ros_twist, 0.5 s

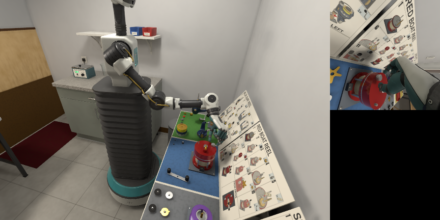R 560 -361 149, -32 -37 -87, 76 -65 0, 18, tips 15 24 124, 15 70 125, 6 44 73, -10 41 63, -22 39 58. Base. Camera 334 -1015 712, -6 86 -51, 100 8 2

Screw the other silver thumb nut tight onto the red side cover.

twist: {linear: {x: -0.044, y: 0.081, z: -0.008}, angular: {x: 0.14, y: -0.07, z: 0.64}}
gripper: {position: 0.017}
thumb: {thumb_x: 0.000, thumb_y: 0.000, thumb_z: 0.000}
index: {index_x: 0.000, index_y: 0.000, index_z: 0.000}
middle: {middle_x: 0.000, middle_y: -0.001, middle_z: 0.002}
ring: {ring_x: 0.000, ring_y: 0.000, ring_z: 0.005}
little: {little_x: 0.000, little_y: 0.000, little_z: 0.000}
cmd_vel: {linear: {x: 0.000, y: 0.000}, angular: {z: 0.000}}
